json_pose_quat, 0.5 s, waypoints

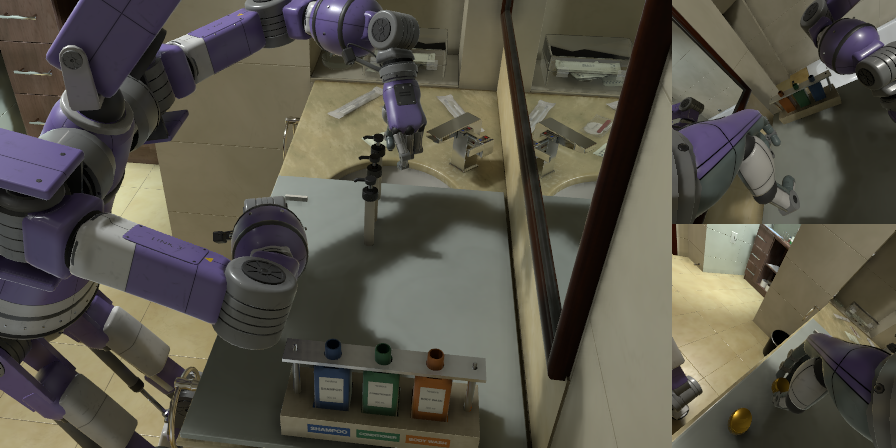R 273 143 49, 0 0 -100, -27 96 0, 18, tips 15 30 124, 24 63 125, 6 64 125, -10 41 63. L 519 204 277, 0 1 -100, -35 94 1, 32, tips 16 -15 109, 16 -79 109, 6 -44 74, -10 -40 66. Base. Camera 570 -843 921, -12 79 -60, 99 15 0
{"right": {"position": [0.273, 0.143, 0.049], "rotation": [0.001, 0.139, -0.990, -0.001], "gripper": 0.018, "thumb": [0.015, 0.030, 0.124], "index": [0.024, 0.063, 0.125], "middle": [0.006, 0.064, 0.125], "ring": [-0.010, 0.041, 0.063]}, "left": {"position": [0.519, 0.204, 0.277], "rotation": [0.002, 0.176, -0.984, -0.003], "gripper": 0.032, "thumb": [0.016, -0.015, 0.109], "index": [0.016, -0.079, 0.109], "middle": [0.006, -0.044, 0.074], "ring": [-0.010, -0.040, 0.066]}, "base": [0.000, 0.000, 0.000]}

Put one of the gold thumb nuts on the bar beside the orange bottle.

{"right": {"position": [0.279, 0.139, 0.170], "rotation": [0.002, 0.138, -0.990, -0.001], "gripper": 0.003, "thumb": [0.016, 0.042, 0.121], "index": [0.023, 0.057, 0.123], "middle": [0.006, 0.057, 0.123], "ring": [-0.010, 0.042, 0.058]}, "left": {"index": [0.015, -0.079, 0.109], "ring": [-0.010, -0.040, 0.065]}}
